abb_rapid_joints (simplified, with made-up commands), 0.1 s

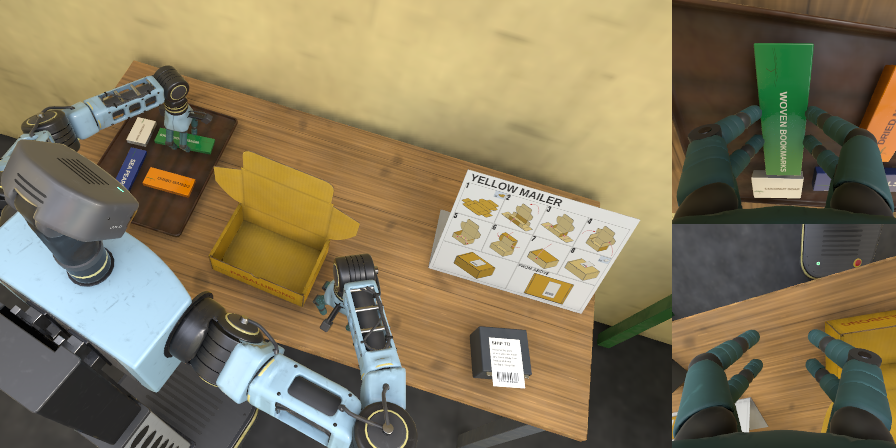R joints 33 99 -45 137 87 -77 -48, 318 -335 969, 0 0 -100, 0 100 0, 50, tips 19 -33 131, 19 33 131, -19 33 131, -19 -33 131. L joints 53 38 -57 64 61 -84 40, 558 309 839, 0 0 -100, -94 -35 0, 44, tips 19 29 130, 19 -31 131, -19 -30 131, -19 30 131. Torso joints 741. Base. Camera -77 -424 2085, 45 17 -88, 51 -85 10
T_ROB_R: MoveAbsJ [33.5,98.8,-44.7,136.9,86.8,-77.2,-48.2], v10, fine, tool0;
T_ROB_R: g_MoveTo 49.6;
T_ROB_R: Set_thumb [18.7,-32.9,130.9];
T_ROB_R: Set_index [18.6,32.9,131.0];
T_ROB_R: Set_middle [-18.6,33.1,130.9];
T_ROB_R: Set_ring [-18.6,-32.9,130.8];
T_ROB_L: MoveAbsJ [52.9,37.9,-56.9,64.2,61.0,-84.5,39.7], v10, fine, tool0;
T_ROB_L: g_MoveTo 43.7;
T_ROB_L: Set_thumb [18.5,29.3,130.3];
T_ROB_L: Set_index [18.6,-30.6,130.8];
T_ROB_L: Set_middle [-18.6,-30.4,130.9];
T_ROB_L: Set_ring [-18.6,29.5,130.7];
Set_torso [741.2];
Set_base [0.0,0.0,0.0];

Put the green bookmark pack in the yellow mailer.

T_ROB_R: MoveAbsJ [33.5,98.8,-44.7,137.0,86.9,-77.1,-48.2], v10, fine, tool0;
T_ROB_R: g_MoveTo 49.3;
T_ROB_R: Set_thumb [18.7,-32.4,131.0];
T_ROB_R: Set_index [18.6,32.7,131.0];
T_ROB_R: Set_middle [-18.6,32.5,130.9];
T_ROB_R: Set_ring [-18.6,-33.1,130.8];
T_ROB_L: MoveAbsJ [58.6,37.4,-55.6,65.0,62.1,-91.4,37.2], v300, fine, tool0;
T_ROB_L: g_MoveTo 28.8;
T_ROB_L: Set_thumb [18.5,17.0,127.3];
T_ROB_L: Set_index [18.6,-9.8,125.1];
T_ROB_L: Set_middle [-18.6,-9.7,125.2];
T_ROB_L: Set_ring [-18.6,10.4,125.4];
Set_base [-0.1,-0.1,0.0];
